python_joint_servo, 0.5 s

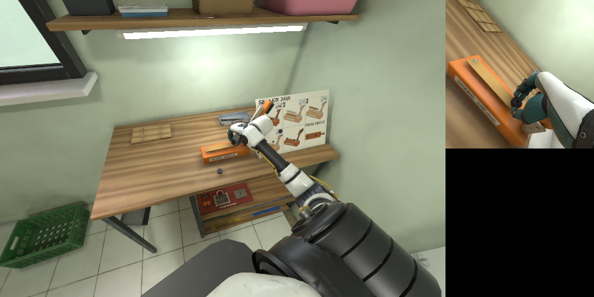R joints 9 42 101 37 -60 8, 517 -432 886, 15 0 -99, 99 1 15, 22, tips 15 28 125, 24 66 126, 7 65 126, -10 40 66, -21 39 60. Torso joints 348. Base. Head -34 45. Camera 75 -51 1449, 56 -39 -73, -56 -83 2
arm.servo_j([0.161, 0.733, 1.769, 0.650, -1.054, 0.144])
arm.gripper.move(0.022)
arm.move_thumb(0.015, 0.028, 0.125)
arm.move_index(0.024, 0.066, 0.126)
arm.move_middle(0.007, 0.065, 0.126)
arm.move_ring(-0.010, 0.040, 0.066)
arm.move_little(-0.021, 0.039, 0.060)
torso.move(0.348)
base.move(0.000, 0.000, 0.000)
head.move(-0.595, 0.787)

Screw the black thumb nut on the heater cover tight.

arm.servo_j([0.182, 0.609, 1.790, 0.345, -1.158, 0.396])
arm.gripper.move(0.004)
arm.move_thumb(0.017, 0.051, 0.117)
arm.move_index(0.023, 0.055, 0.122)
arm.move_middle(0.006, 0.055, 0.121)
arm.move_ring(-0.010, 0.040, 0.061)
arm.move_little(-0.020, 0.040, 0.055)
head.move(-0.592, 0.788)
